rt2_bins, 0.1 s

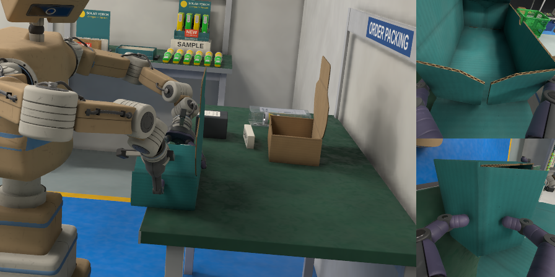R 383 -128 869, 10 80 -59, 1 59 81, 44, tips 0 -31 130, 0 30 130. L 391 128 821, -6 -91 -41, -99 0 13, 126, tips 0 87 138, 0 -86 139. Base. Camera 489 -1576 1347, 0 97 -26, 100 2 8

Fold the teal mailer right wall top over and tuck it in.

0 130 129 126 112 128 128 162 128 128 128 128 128 128 128 128 128 128 128 128 0 128 128 128 128 128 128 128 128 128
